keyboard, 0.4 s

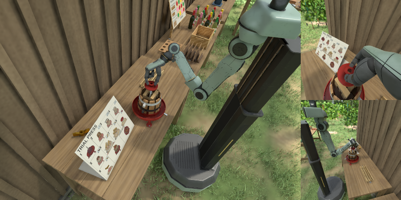R 80 849 888, -1 89 -46, -100 -4 -4, 16, tips 21 32 149, 20 81 150, 8 54 76, -13 52 67. Base. Camera 1158, 6 75 65, 100 -8 0

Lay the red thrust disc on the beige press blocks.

> d1 f11 s4 q1 x15
